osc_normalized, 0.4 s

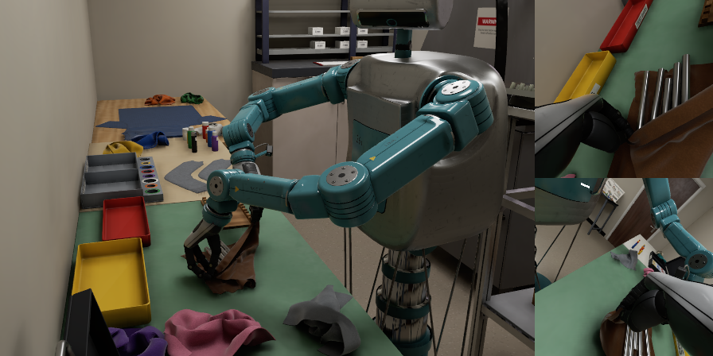R 391 -89 88, 0 6 -100, 1 100 6, 0, tips 9 50 119, 18 53 124, 5 56 125. L 533 49 21, -24 13 -96, -85 46 27, 0, tips 10 -51 120, 21 -48 123, 3 -55 125. Base. Camera 712 1114 589, -27 -91 -31, -96 28 0

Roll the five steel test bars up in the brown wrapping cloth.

[0.000, 0.000, 0.000, 0.000, 0.000, 0.000, 1.00, 0.000, 0.000, 0.000, 0.000, 0.000, 0.000, 0.000, 0.000, 0.000, 0.000, 0.000, 0.000, 0.000, 0.000, 0.000, 1.00, 0.003, 0.002, 0.002, -0.002, -0.007, 0.001, 0.000, 0.000, 0.000, 0.000, 0.000, 0.000]
